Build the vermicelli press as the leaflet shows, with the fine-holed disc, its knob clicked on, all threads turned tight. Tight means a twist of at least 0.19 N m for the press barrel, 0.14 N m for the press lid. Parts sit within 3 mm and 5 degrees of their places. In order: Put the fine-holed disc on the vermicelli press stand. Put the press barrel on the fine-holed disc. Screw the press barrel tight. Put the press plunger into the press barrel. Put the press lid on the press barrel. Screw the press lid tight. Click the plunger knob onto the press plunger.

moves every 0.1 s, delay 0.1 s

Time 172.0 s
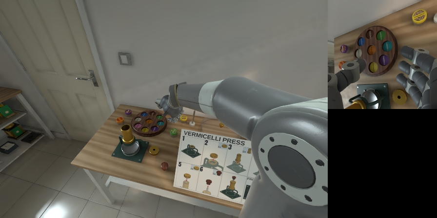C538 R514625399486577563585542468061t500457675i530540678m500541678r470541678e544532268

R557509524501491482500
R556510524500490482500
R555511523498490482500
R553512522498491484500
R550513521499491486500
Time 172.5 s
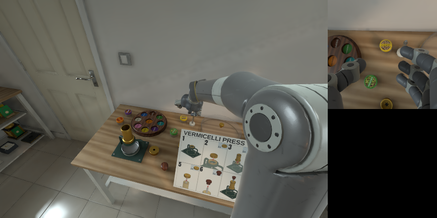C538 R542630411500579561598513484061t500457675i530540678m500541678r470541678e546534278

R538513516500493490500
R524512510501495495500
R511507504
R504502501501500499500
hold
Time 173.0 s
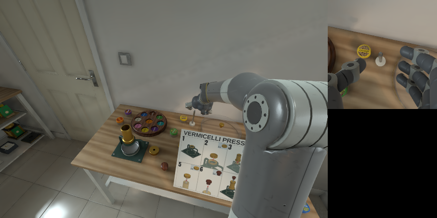C538 R557636417504579561600500494061t500457675i530540678m500541678r470541678e551537287

hold
R498507505500500500500t500503500i500497500m500496500r500496500
R497514511t500511500i500488500m500488500r500488500
R497521515500499500500t500512500m500488500r500488500
R499523515t500512500i500488500m500487500r500488500
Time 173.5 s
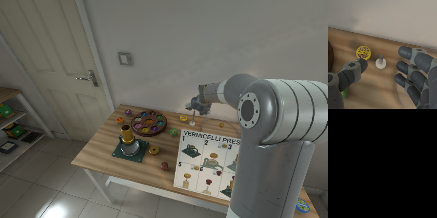C538 R556640421504579561600500494049t500462676i530534678m500534678r470534678e551539290

R500522512t500512500i500490500m500489500r500494500
R500518509t500504500i500495500m500494500r500495500
R501514506t500504500i500495500m500496500r500495500
R501510504i500499500r500498500
R500505502t500509498i500496499m500495499r500496499
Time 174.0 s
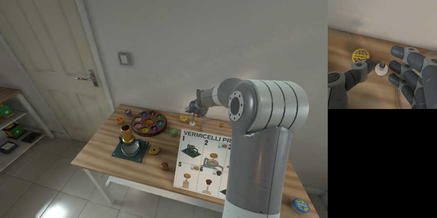C538 R556650426503579561600500494026t500473676i530523678m500523678r470524678e551544300

Rt500501500i500499500m500498500r500498500
Rt500507498i500495499m500495499r500495499
R500500500t500499501i500501500m500502500r500500501
Rt500506501i500508500m500492499r500508500
Ri500512502m500488495r500512502
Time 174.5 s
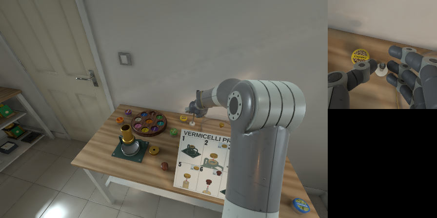C538 R556651427503579561600500494018t500478675i530520677m500519678r470521678e551544301

Ri500513503r500513503
Rt500503500i500513502m500488494r500513502
Rt500505500i500513502m500488495r500513502
Rt500508499i500514501m500488494r500513501
Rt500510498i500513501m500489495r500512501
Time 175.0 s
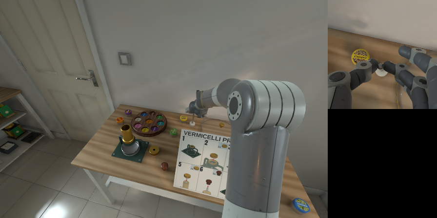C538 R556651427503579561600500494007t500480677i530540681m500511675r470540681e551544301

Rt500513496i500511500r500510500
Rt500514495i500510499r500509499
Rt500514493i500509498r500509498
hold
hold
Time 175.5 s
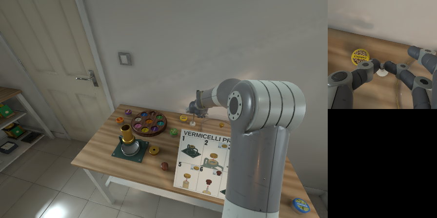C538 R556651427503579561600500494006t500484676i530556680m500513676r470555680e551544301

hold
R500487500
R499473499
R493460496499499500500e503490481
R486453493498497501500e503489478
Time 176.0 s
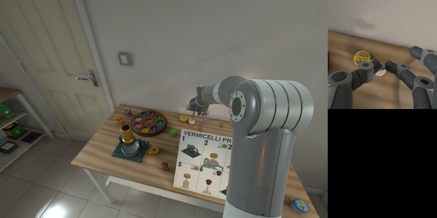C538 R556644426503579561600500495006t500485675i530558679m500514676r470558680e551543298

R479453489498495502500
R470456485497494503500
R464462482497493503500
R460467480497492503500
R457471478497491504500
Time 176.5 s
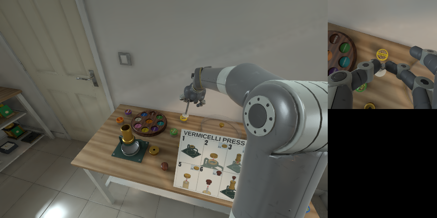C538 R540620418494581558600504505006t500485675i530558679m500514676r470558680e550537285

R456474478497490505500
R455478477497490505500
R454481477497490505500
R453483476497490505500
R454484476498490505500
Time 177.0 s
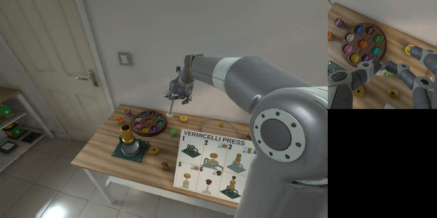C538 R512606404476583550596514524006t500485675i530558679m500514676r470558680e547533273

R453486476498490505500
R452488476498490506500
R452489476499490506500
R453491475500490506500
R452492475500490506500
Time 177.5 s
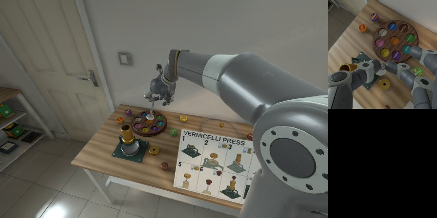C538 R485600390459581542588523541006t500485675i530558679m500514676r470558680e545532268

R452494476500490506500
R454497477500490506500
R457499478500491506500
R468502483500493505500
R479505489500496504500
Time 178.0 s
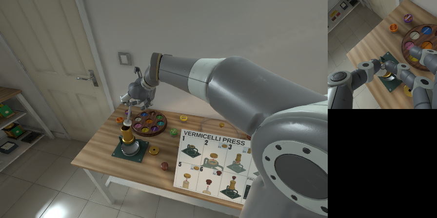C538 R462598378445576535578531555006t500485675i530558679m500514676r470558680e543532266

R490503495500498502500
hold
hold
R501500500
hold
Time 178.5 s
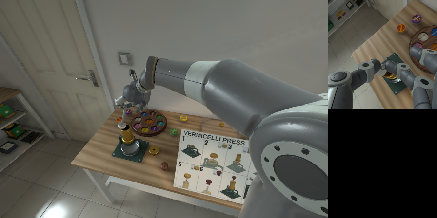C538 R458600376443575534576532557006t500485675i530558679m500514676r470558680e543532267

hold
R502503502
R503507503500499501500
R502508503
R502505502
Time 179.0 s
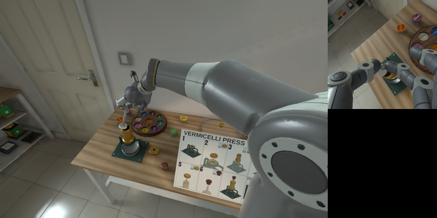C538 R459602377442575533575533557006t500485675i530558679m500514676r470558680e543532267

R503503501
R505502502
R506502504
R506501505
R506500504
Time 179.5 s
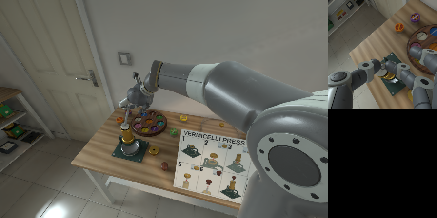C538 R461604379442574533575533558006t500485675i530558679m500514676r470558680e543532269

R506500503
R504501503
R502502502501500499500
R495501496504500494500
R488499489507500490500
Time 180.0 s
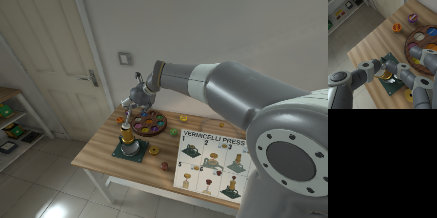C538 R463605380443575534575531558006t500485675i530558679m500515676r470558680e543532269

R483498486509500488500
R483498487509500488500
R484499487509500488500
R486500488508500490500
R491503493505500494500
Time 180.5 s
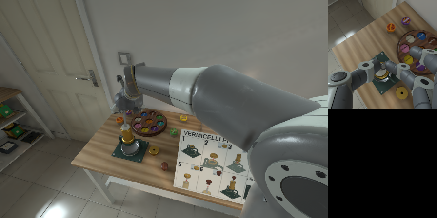C538 R455604373460579546579504561006t500485675i530558679m500515676r470558680e541531264

R497506498
R500510500
R500513500
R500517500
R500520500
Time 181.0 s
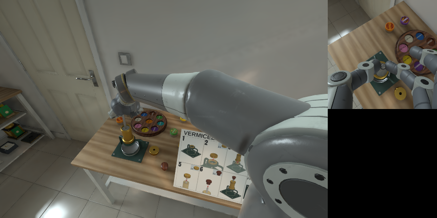C538 R453609372463579549579500561006t500485675i530558679m500514676r470558680e540531264

R501521499
R500520500
R500519500
R500517500
R500512499
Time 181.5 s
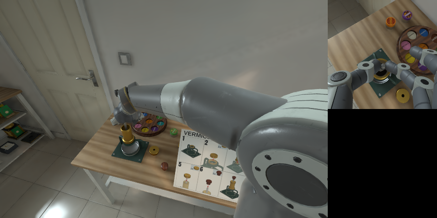C538 R453620372463579549579500561006t500485675i530558679m500514676r470558680e539532267

R500508500
R500506500
R500504500
hold
hold
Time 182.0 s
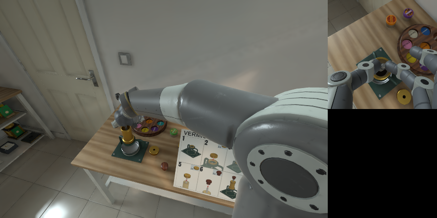C538 R453623372462579549579500561006t500485675i530558679m500514676r470558680e539532269

Rt500499500i500504499m500493497r500504499
R500501500t500501500i500499500m500499500r500499500
R500500500t500499500i500501500m500502500r500501500
R501499500t500499499i500502500m500503500r500502500
R501497500t500497499i500504500m500504500r500504500
R500493500t500488500i500509500m500514501r500509500
